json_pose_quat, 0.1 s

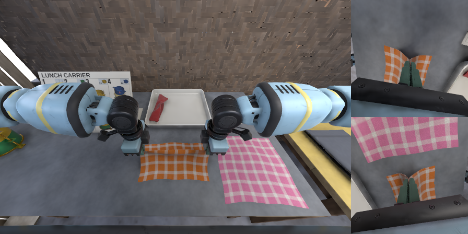R 423 -130 884, 0 0 -100, -100 0 0, 2. L 420 134 884, 1 0 -100, 100 0 1, 2. Base. Head 0 46. Camera 198 0 1304, 70 0 -72, 0 -100 0
{"right": {"position": [0.423, -0.130, 0.884], "rotation": [0.003, -0.707, 0.707, -0.001], "gripper": 0.002}, "left": {"position": [0.420, 0.134, 0.884], "rotation": [0.002, 0.707, 0.708, 0.002], "gripper": 0.002}, "base": [0.000, 0.000, 0.000], "head": [0.001, 0.799]}

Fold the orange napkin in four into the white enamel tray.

{"right": {"position": [0.437, -0.130, 0.902], "rotation": [0.001, -0.707, 0.707, 0.000], "gripper": 0.005}, "left": {"position": [0.435, 0.134, 0.902], "rotation": [0.001, 0.706, 0.708, 0.002], "gripper": 0.005}}
